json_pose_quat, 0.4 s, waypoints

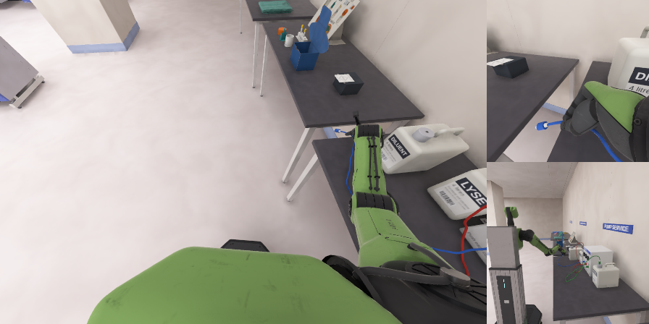R 681 -468 42, 53 16 -83, 28 -96 0, 0, tips 15 37 125, 16 52 126, 7 45 63, -10 43 56. Base. Head 4 58. Camera 119 5 627, 53 4 -85, 7 -100 0
{"arm": {"position": [0.681, -0.468, 0.042], "rotation": [0.041, -0.947, -0.137, -0.287], "gripper": 0.000, "thumb": [0.015, 0.037, 0.125], "index": [0.016, 0.052, 0.126], "middle": [0.007, 0.045, 0.063], "ring": [-0.010, 0.043, 0.056]}, "base": [0.000, 0.000, 0.000], "head": [0.071, 1.010]}

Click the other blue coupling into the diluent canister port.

{"arm": {"position": [0.622, -0.470, 0.057], "rotation": [0.025, -0.930, -0.105, -0.351], "thumb": [0.021, 0.080, 0.099], "index": [0.026, 0.009, 0.096], "middle": [0.007, 0.044, 0.064]}}
